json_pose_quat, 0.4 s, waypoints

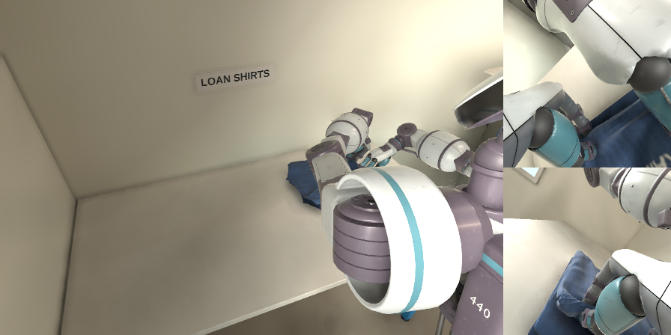R 720 -203 74, -7 37 -93, -22 90 37, 1, tips 19 50 152, 26 70 154, 5 72 153. L 856 -175 72, 13 41 -90, -30 89 35, 2, tips 22 -48 152, 30 -71 154, 5 -70 153. Base. Camera -274 449 959, 78 -10 -62, -13 -99 -1
{"right": {"position": [0.720, -0.203, 0.074], "rotation": [0.012, 0.116, -0.975, -0.189], "gripper": 0.001, "thumb": [0.019, 0.050, 0.152], "index": [0.026, 0.070, 0.154], "middle": [0.005, 0.072, 0.153]}, "left": {"position": [0.856, -0.175, 0.072], "rotation": [0.096, -0.136, 0.966, 0.197], "gripper": 0.002, "thumb": [0.022, -0.048, 0.152], "index": [0.030, -0.071, 0.154], "middle": [0.005, -0.070, 0.153]}, "base": [0.000, 0.000, 0.000]}

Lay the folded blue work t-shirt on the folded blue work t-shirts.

{"right": {"position": [0.723, -0.216, 0.071], "rotation": [0.012, 0.116, -0.975, -0.187], "thumb": [0.026, 0.084, 0.136], "index": [0.029, 0.046, 0.144], "middle": [0.006, 0.062, 0.149]}, "left": {"position": [0.859, -0.188, 0.069], "rotation": [0.100, -0.137, 0.966, 0.195], "gripper": 0.000, "thumb": [0.026, -0.082, 0.136], "index": [0.029, -0.049, 0.144], "middle": [0.006, -0.060, 0.148]}}
